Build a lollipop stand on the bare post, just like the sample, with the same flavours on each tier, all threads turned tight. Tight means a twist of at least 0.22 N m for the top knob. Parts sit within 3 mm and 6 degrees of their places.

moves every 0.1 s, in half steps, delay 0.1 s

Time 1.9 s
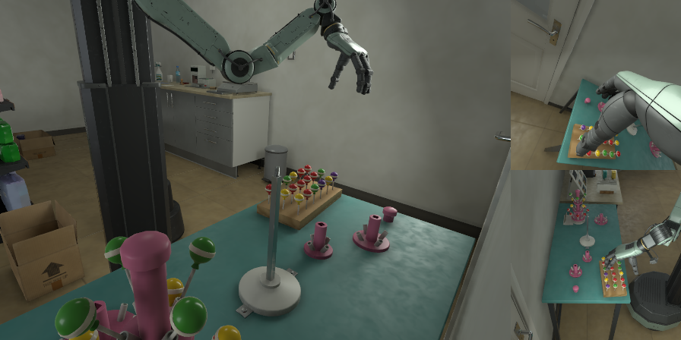C520 R577515497500600500557500417115t519487648i527625649m505626650r484626645e486503500

hold
Rm500498500
Ri497500500m500477498r500488501
Ri495500500m501448482r500451492
Ri493500499m502436455r502430465
Rm502454450r503441438
Rm502480465r504472445
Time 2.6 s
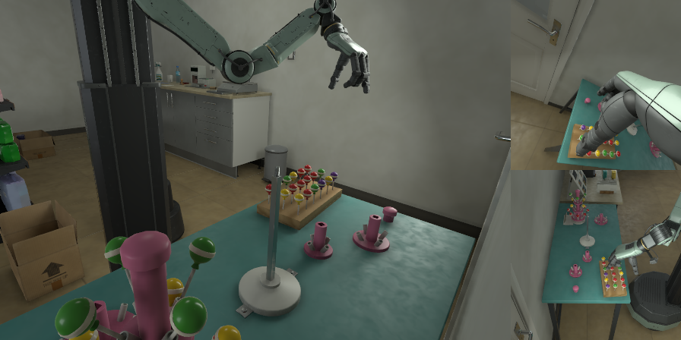C520 R577515497500600500556500417083t519487647i520622650m507557609r485554610e486503500

hold
Rm500498492r500500491
Ri500501500m500500494
R487506485502500498500t500503501i500497500
R470514464504500492500t500507501i500494500
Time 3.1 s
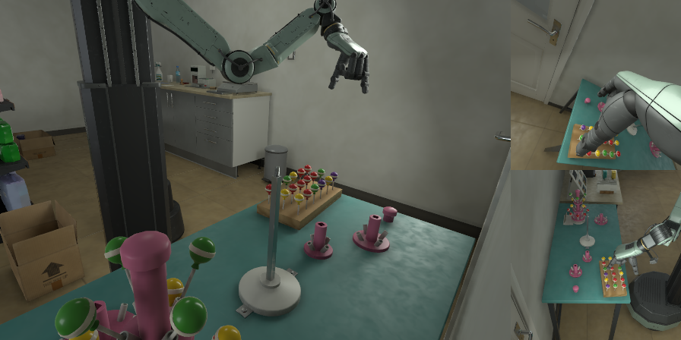C520 R577515496501600500556500417079t520487648i520620650m508553590r487548580e485504499

R451522441505500488500t500510501i500491500
R436528424507500486500t500511500i500490500
R428534416509502486500t500510500i500490500
R425536412509502486500t500510500i500490500
R423536410507502484500t500511500i500489500
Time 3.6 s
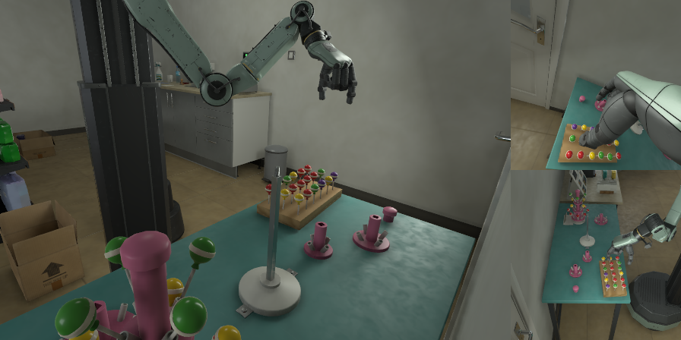C520 R560523475514599507556498417055t520504649i520604650m508553590r487548580e466523486

R421538408507502486500t500511500i500489500
R421538408509502486500t500511500i500489500
R421536408509502486500t500510500i500495500
R421536408507504486500t500509500i500495500
R421536408507504486500t500504499i500494499m500500499r500500499
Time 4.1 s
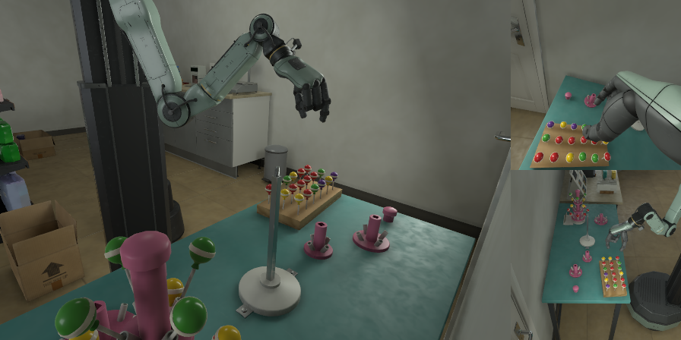C520 R538533449528595515554497416033t520520649i520591650m508553590r487548580e437536475

R423534412507504488500t500498500i500499500m500499500r500500499
R428532418507504490500t499500500i499500500m500499500r499500500
R432532420505504490500t500503500i500497500m501500500r499500500
R434530422505504490500t501513498i501488498m500500497r500500498
R436528426505504490500t500502500i500501500m500501500r501500500
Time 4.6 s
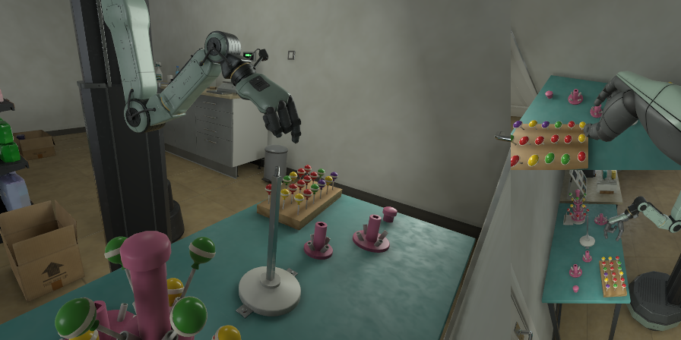C520 R520541428538590520552497414028t519522648i520587650m508552589r486548579e418540475

R438528429505504490500
R438530429504504492500i499507501
R438530427504504492500
R436528424504504492500
R434530424504504492500
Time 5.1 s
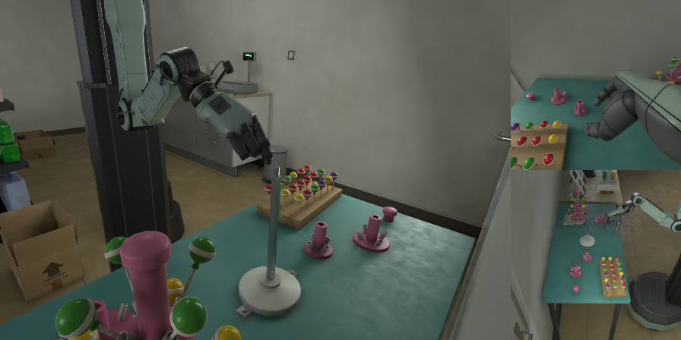C520 R501550406547585524549497413028t519523649i520589650m508553589r487548579e410540480

R432530422504504494500
R428532416504506494500
R425534412504506492500
R423534410504506492500
R423534410504506494500
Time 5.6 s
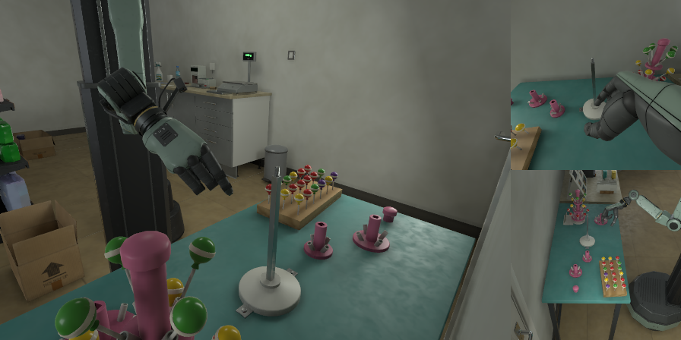C520 R481558382555579526545498411028t519523649i520589650m508553589r487548579e412540473

R423534410502506494500
R423534410502506494500
R423534410504508496500
R423536410504508496500
R423536412502506496500
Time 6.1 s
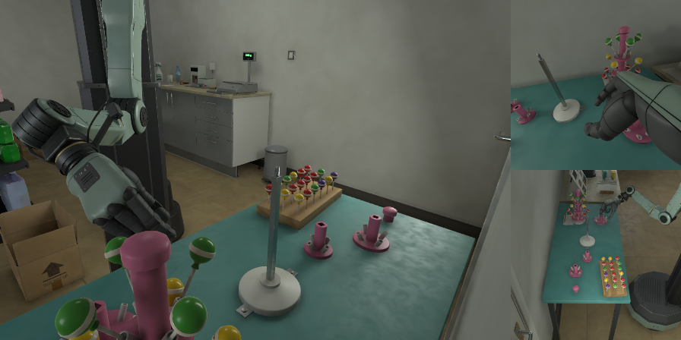C520 R459568357562574526540499408028t519523649i520589650m508553589r487548579e410537454

R425534414502506498500
R430534418502508498500
R438532427502508498500
R447532437500506500500
R463526452500506500500
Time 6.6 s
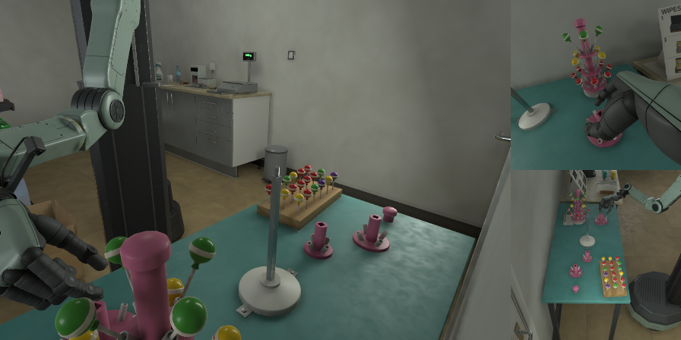C520 R441577335566571525535500406028t519523649i520589650m508553589r487548579e402528432

R479520473
R493514488
R500508496
hold
R500500500
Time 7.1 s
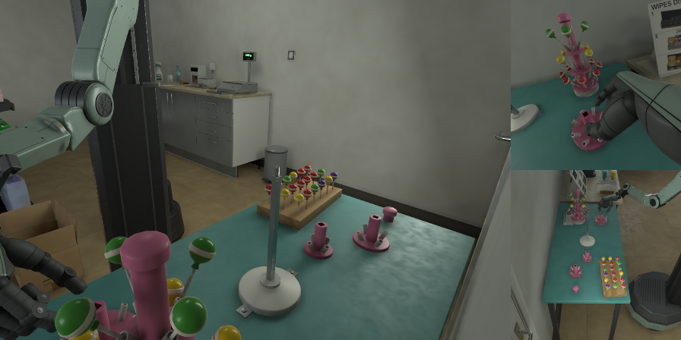C520 R438581331567571524534500406028t519523649i520589650m508553589r487548579e401525427

hold
hold
hold
R514512503t500504500i500497500
R526526505t500505500i500495500
R528528506t500505500
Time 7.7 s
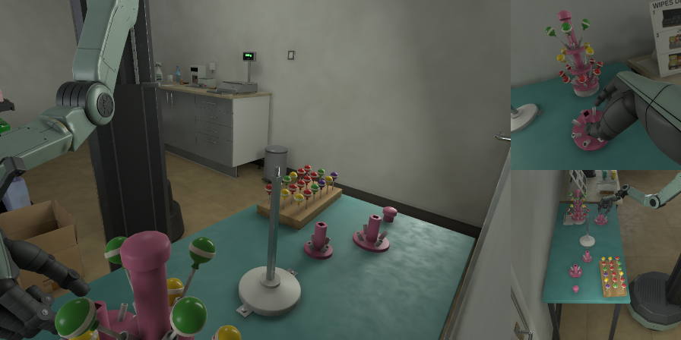C520 R441584332566571524534500406024t519526649i520587650m508553589r487548579e402526428

R524524505t500504500i500495500
R514514505t500504500i500495500
Ri500495500
Rt500504500i501495500
Rt500504500i501495500
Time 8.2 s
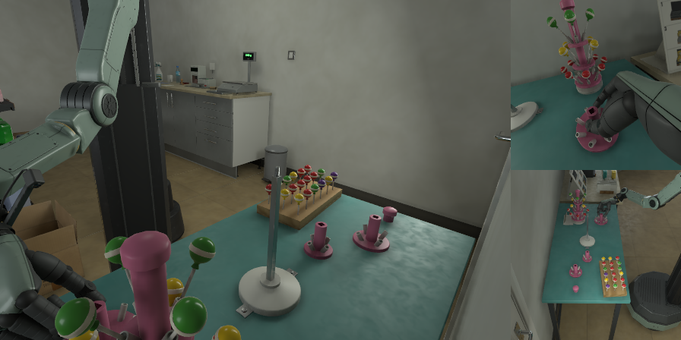C520 R444587332566571524534500406015t520532649i520579650m508553589r487548579e403526428

Rt500504500i501495500
Rt500499500i500495500
Rt500503499i500497499
R500496500t501509498i501492498m500500497r500500498
R500474500500502498500t501516496i502488496m500499496r500500496
R502446502t501516496i502487496
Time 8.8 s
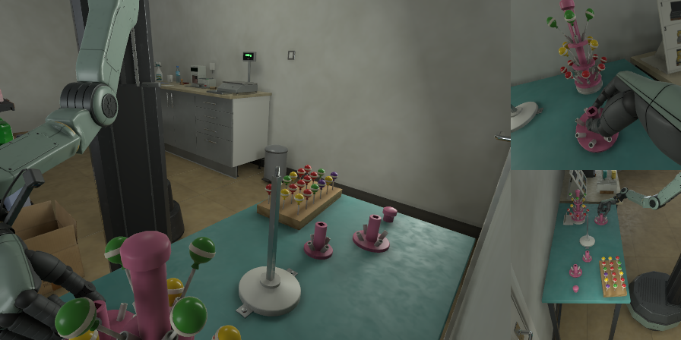C520 R444586332567571524533500406011t519534648i521575650m508553588r487549578e403527429

R512428509500504500500i502485495m500500496r500500496
R523420513500506500500t502515496m500500496r500500497
R535416518500508498500t503515496m500500496r500500497
R545414522500508498500m500500496r500501497
R551412527500510498500
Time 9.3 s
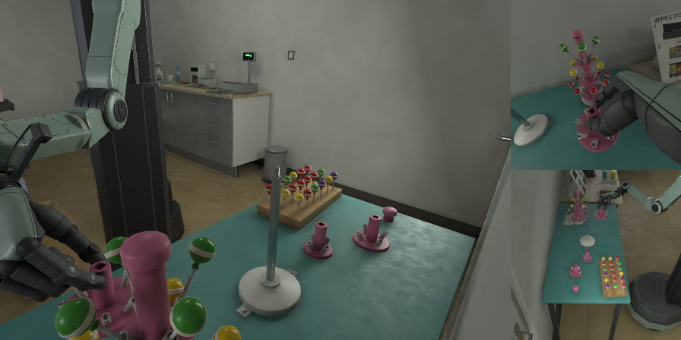C520 R450565335568571519527500404009t518535648i521575650m508552582r487549573e407532439

R558410529500510498500m500500496r500501497
R566408534502510498500
R574410536502512498500m500501497r499501497
R576414536500512498500
R580418538500512498500
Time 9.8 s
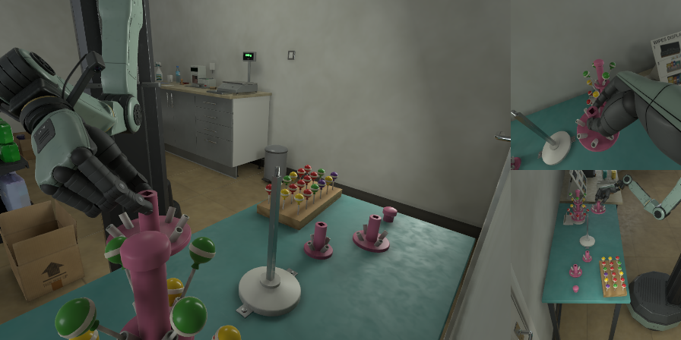C520 R468540344570570511515500401010t519535648i521575650m508553577r486550568e413535447

R584422539500512498500
R588428541500514498500
R592434543502514500500
R596444545502512500500
R594458543500512500500
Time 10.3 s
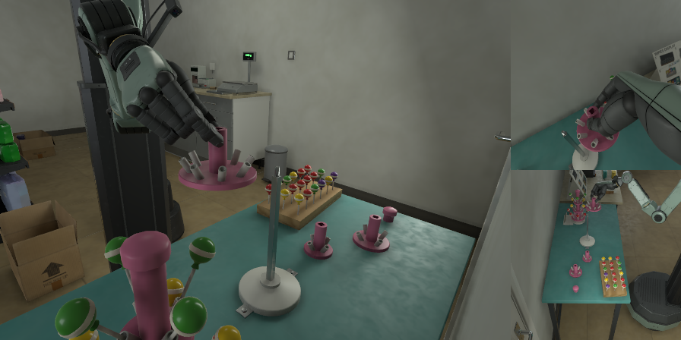C520 R492520355571570501502500400010t519535648i521575650m508554576r486551568e424534448

R582482537500510500500
R565500528500508500500
R537512516
R514514507500502498500
R502510502t504515496i502486496r500501500
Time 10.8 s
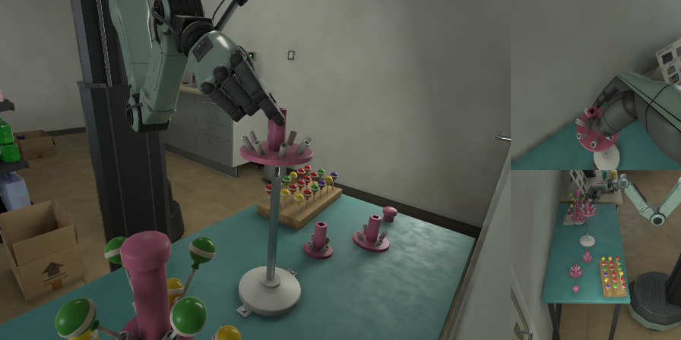C520 R510518363571571496494500400010t519535648i521575650m508554576r486551568e430534451

R500504502
hold
R500500500
hold
hold
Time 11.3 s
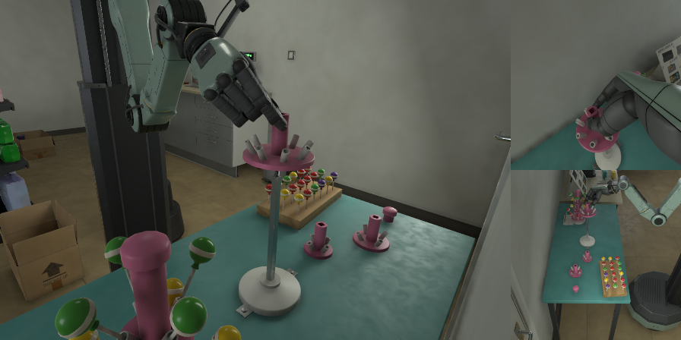C520 R510519363571570496493500400010t520535648i521575650m508554576r486552568e429534452

R498514502498508502500
R498528502496514502500
R500536502
R500540502498502500500
R500548500
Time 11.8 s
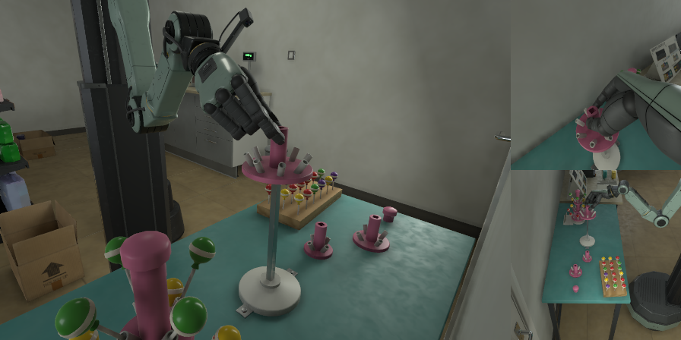C520 R510526363570571490487498401010t520535648i521575650m508554576r486552568e427536457

R498556500
R498574500
R498594500500502500500
R500602500
R498604500
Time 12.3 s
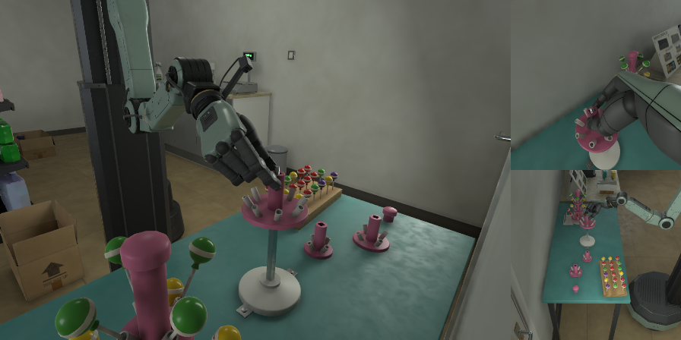C520 R510549363570571489487498401010t520535648i521575650m508554576r486552568e421538465

R498606500
R498604498
R498592500
R498574500
R498550498
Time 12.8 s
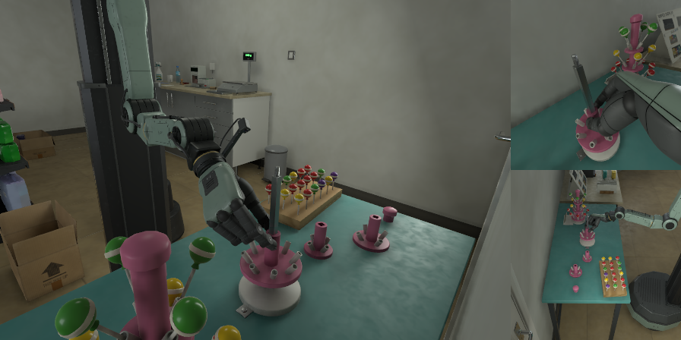C520 R510575363570571489487498401010t520535648i521575650m508554576r486552568e419539468

R498530498t501515496i502485495
R498514500
hold
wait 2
R500500500500500500500
hold
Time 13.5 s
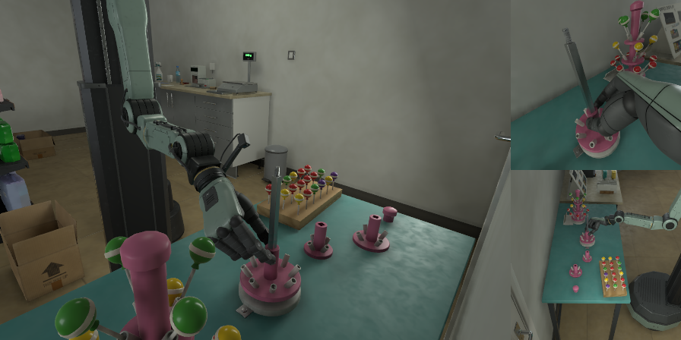C520 R510579363570570489487498401010t520535648i521575650m508554576r486552568e419539468

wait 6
Rt500510498i501490497
R498502500t500503499i500497499
R498504498t500499500i500501500
hold
Ri500501500
Rt499500500i500501500
Rt500497500i500503500
Rt499493500i499508500m500498503r500498504
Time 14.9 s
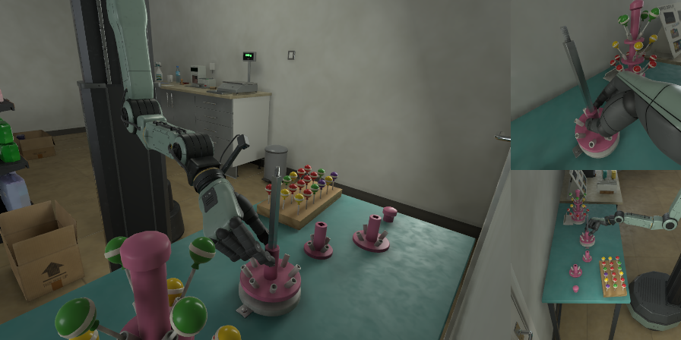C520 R510580363570570489487498401014t520532649i521577650m508554576r486552568e419539468

Rt499489500i499511500m500500505r500497507
Rt499493500i499509500m500501508r501497508
Rm500500507r500499507
Rm499500507r500500505
Rm499499505
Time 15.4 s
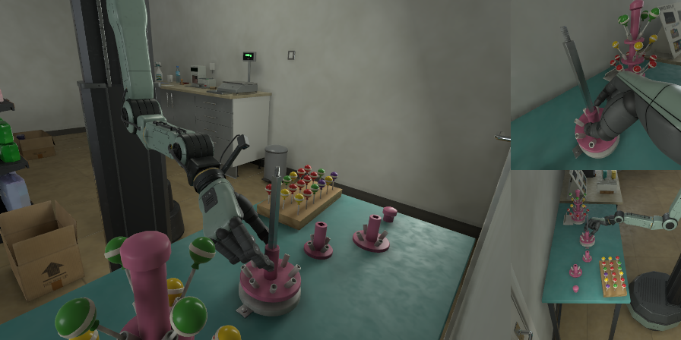C520 R510580363570570489487498401028t519523649i520589650m508553585r486548577e419539468

Rm500500503
Rm500500502r500500501
hold
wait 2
R496496502
R478478505
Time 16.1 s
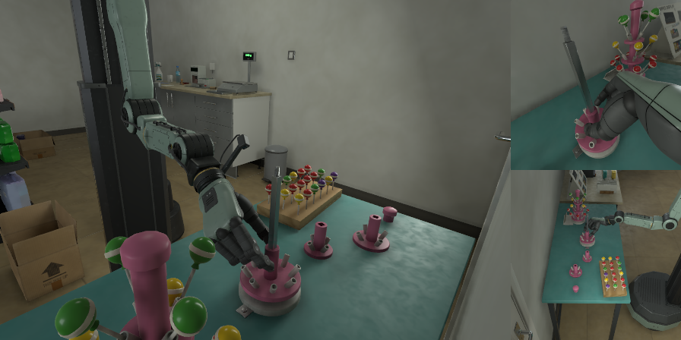C520 R509579363570570489487498401029t519523649i520589650m508552589r486548580e419539468

R461460514
R464454540500502502500
R484460569502502502500
R527482588502502502500
R567504592
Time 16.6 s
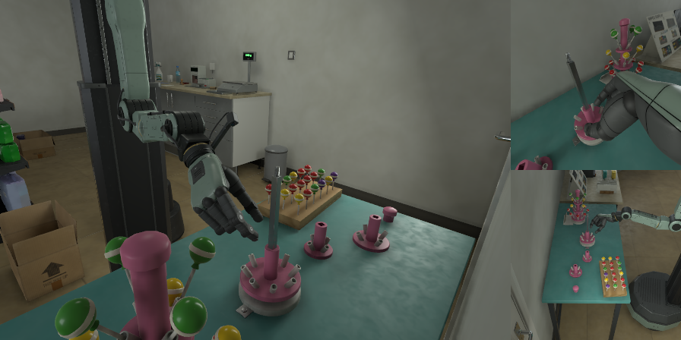C520 R505570376569571488485498401029t519523649i520589650m508552589r486548580e411540478

R590514585502498502500
R600516576
R607514566
R609512558502496500500
R611512550502494500500
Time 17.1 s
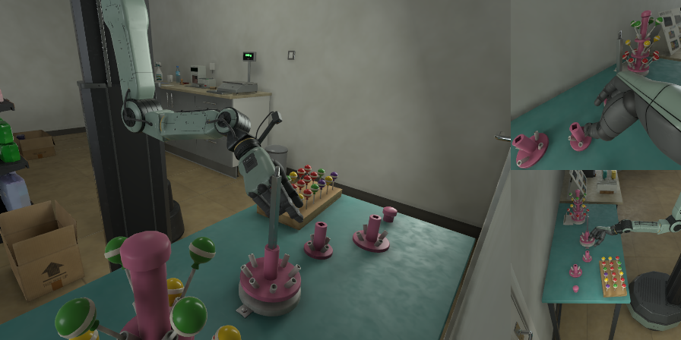C520 R533574397568572489486499401029t519523649i520589650m508552589r486548580e419540474

R614514544502492498500
R614514536502492498500
R609514530502492498500
R593516521502492498500
R571518512500494498500
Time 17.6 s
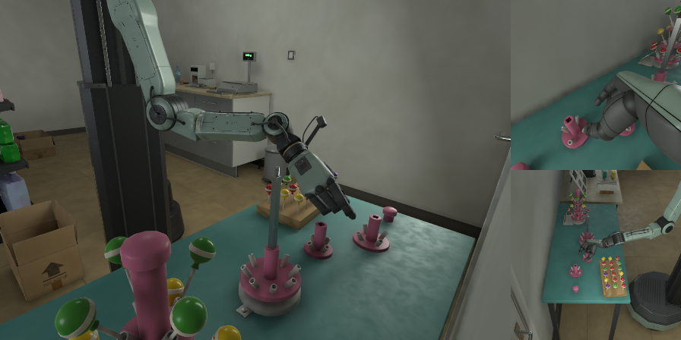C520 R563578406570571494492500400029t519523649i520589650m508552589r486548580e441535469

R546516506500496498500
R522514501500496500500
R506508498
R502502498
hold
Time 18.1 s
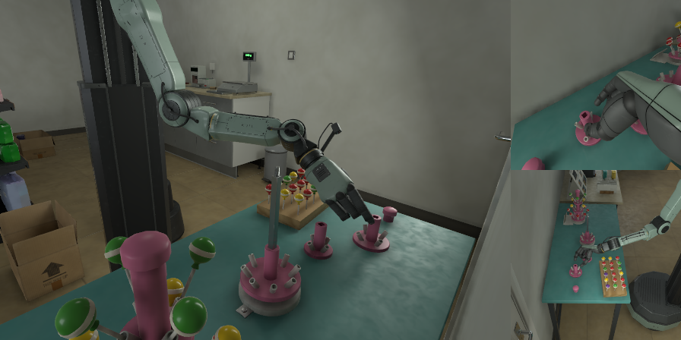C520 R570581407570571496495500400029t519523649i520589650m508552589r486548580e447532467

hold
R502502498
R512512499t500504500i500496500
R524522499502500498500t500505500i500495500
R528524502t500505500i500495500
R524522501t500504500i500495500
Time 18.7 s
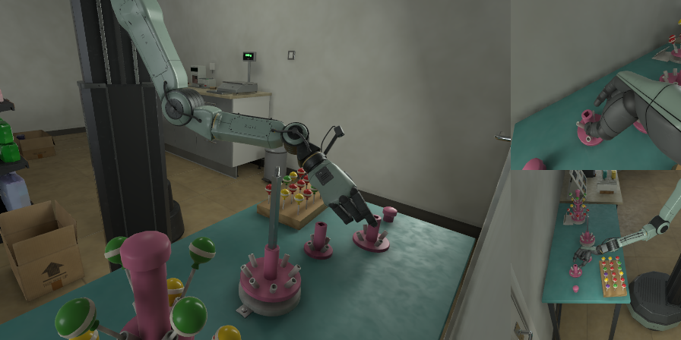C520 R574584407571571497495501400023t519527649i520586650m508552589r486548580e453530466

R512512501t500504500i500495500
Rt500504500i500495500
Rt500504500i500495500
R498500500t500504500i501495500
Rt500504500i501494500
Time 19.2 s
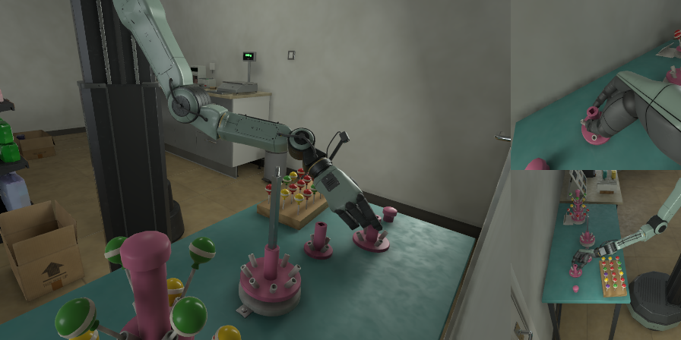C520 R576586407571571497495501400014t520532649i520579650m508552589r486548580e455529465

Rt500504500i501494500
Rt500502499i500497499
Rt501508498i501492498m500500498r500500498
Rt501513496i502487495m500500496r500500496
R500496500t501515496i502486495
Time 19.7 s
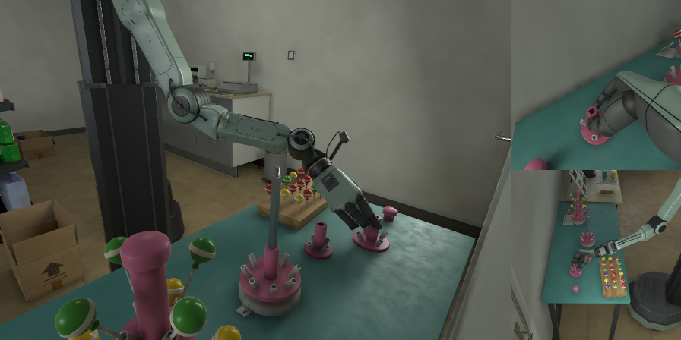C520 R576587407571571497495501400010t520534648i521575650m508553588r486548578e454529465

R500472500t501516496i502485495m500500496r500500496
R496442496m500500496r500500497
R483418483500502500500i502486496m500500496r500500497
R466404468498504500500m500500496r500501497
R452400455498504500500
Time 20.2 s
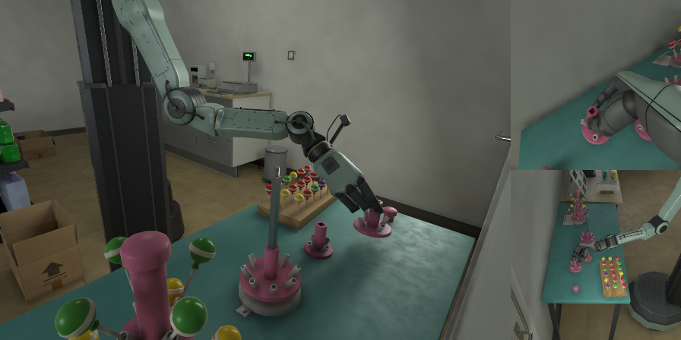C520 R572570404571571495493500400009t519535648i521575650m508553582r486549572e449531466

R443402449498504500500t502515496m500500496r500501497
R437408446500504500500
R433412444500504500500m500500497r500501497
R429416444498504500500m500501497
R425418444500504500500
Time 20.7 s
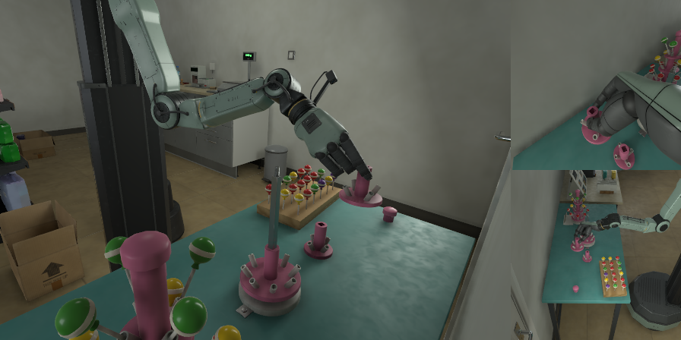C520 R554544389570571492489499401009t519535648i521575650m508553577r486550568e442534463

R421420444r500501499
R417424441500502500500
R413430441
R411436443
R407442445500502500500
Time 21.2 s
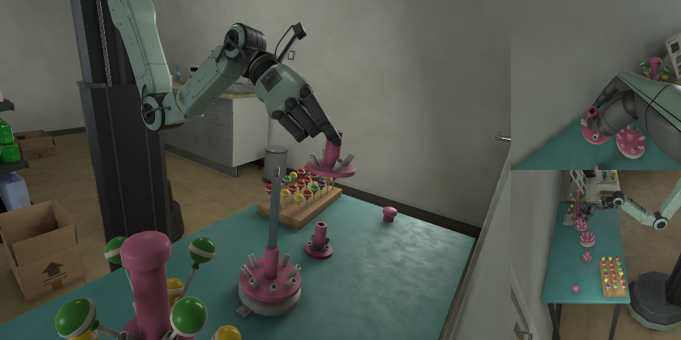C520 R531524373570570491488500401010t519535648i521575650m508554575r486551567e436534457

R407450449
R416468455
R432488464
R457504480502500500500
R480512491
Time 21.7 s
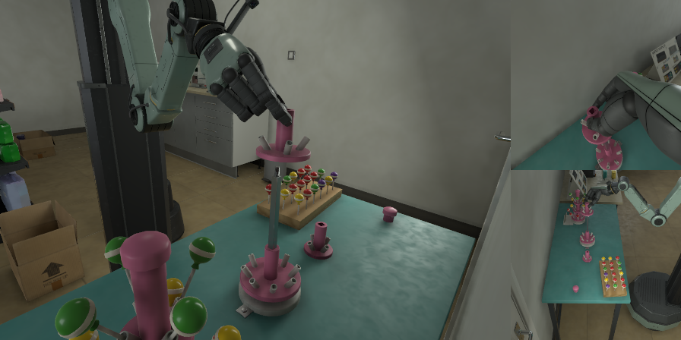C520 R510517363571570491488500401010t519535648i521575650m508554575r486551567e431534452

R494512496
hold
hold
hold
R502512504500506500500
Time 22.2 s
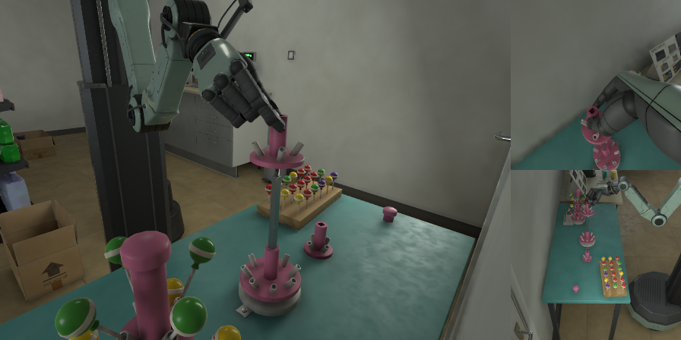C520 R510519362570570491487501401010t519535648i521575650m508554575r486551567e430534453

R502528506502512498500
R502538504t503515496
R500544502
R500556500
R500570500
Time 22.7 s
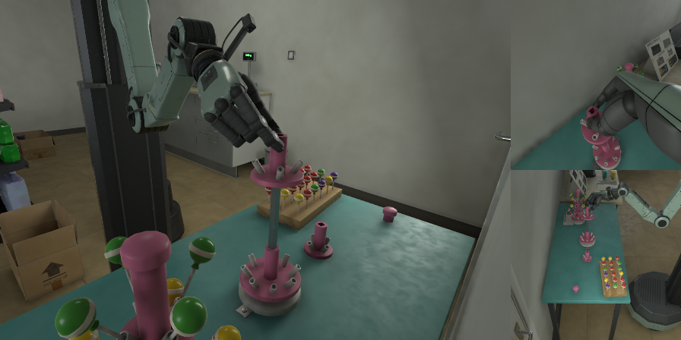C520 R510530363570570488482502402010t520535648i521575650m508554575r486551567e426537459

R500590500
R500604500
R498598500
R498584500
R498560500500502500500
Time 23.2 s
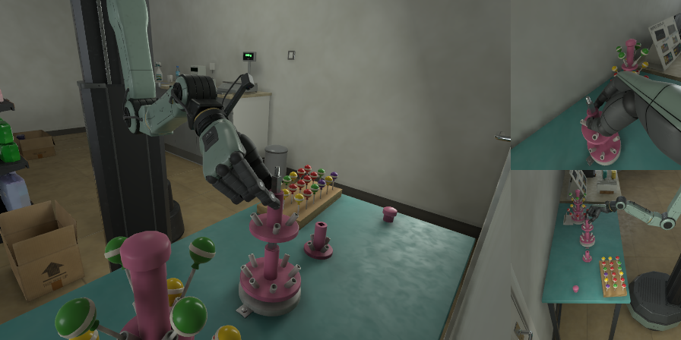C520 R510556363570570489483502402010t520535648i521575650m508554575r486551567e421539466

R500534502
R500516502
hold
hold
R500500500
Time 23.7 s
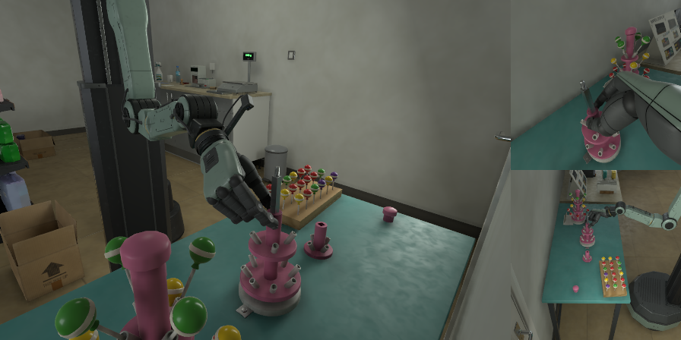C520 R510561363570570488482502402010t520535648i521575650m508554575r486551567e420539467

hold
hold
R500500500500498500500
R500500498500496500500
hold
hold
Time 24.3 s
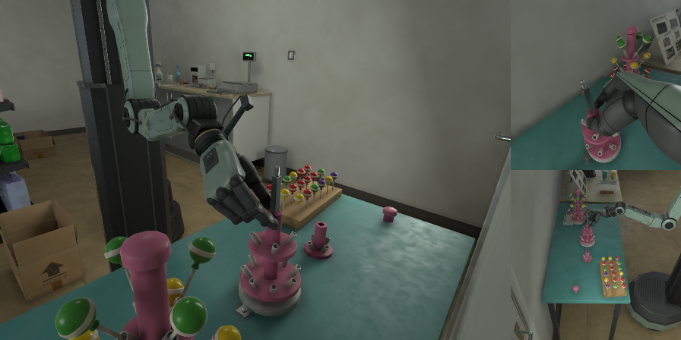C520 R510561363570570489483502401010t520535648i521575650m508554575r486551567e420539467

Rt502511497i502489497
Rt501504499i501496499
Rt500499500i500501500
R500500500
Rt500499500
Ri499501500
Rt500497500i499503500
Rt500493500i499508500m500498503r500499503
Rt500490500i499510500m500499505r500497507
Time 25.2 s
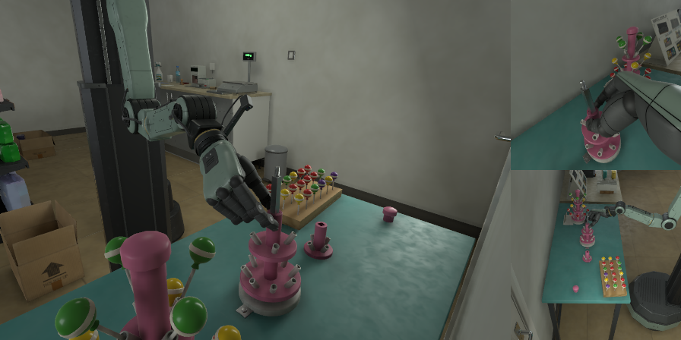C520 R510561363570570489483502401017t519530649i520580650m508553576r486551568e420539467

Ri499509500m500499510r500497508
Rt500496500m500500510r500498507
Rt500499500r500500505
Rr500500504
Rm500500502
